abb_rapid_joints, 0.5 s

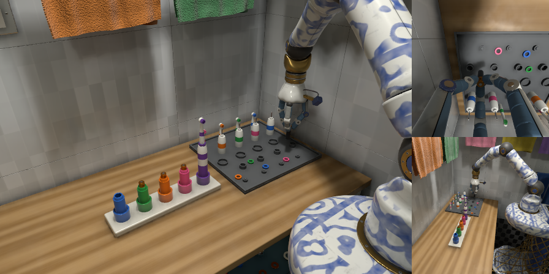R joints 17 44 -13 88 12 50 -93, 530 -234 99, -1 0 -100, 52 86 -1, 9, tips 0 -12 146, 11 6 146, -10 6 147. Torso joints 577. Base. Camera -53 477 567, 72 -48 -50, -56 -83 -2
MoveAbsJ [17.4,44.3,-13.1,87.7,11.6,49.7,-93.3], vmax, fine, tool0;
g_MoveTo 8.8;
Set_thumb [0.0,-12.5,146.2];
Set_index [11.3,6.2,146.1];
Set_middle [-10.3,5.6,146.5];
Set_torso [577.4];
Set_base [0.0,0.0,0.0];

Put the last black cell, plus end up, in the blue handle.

MoveAbsJ [4.2,33.8,-12.6,103.3,9.7,44.5,-80.6], vmax, fine, tool0;
g_MoveTo 0.0;
Set_thumb [0.0,-3.0,141.3];
Set_index [-1.5,-1.0,138.8];
Set_middle [2.9,-1.7,138.3];
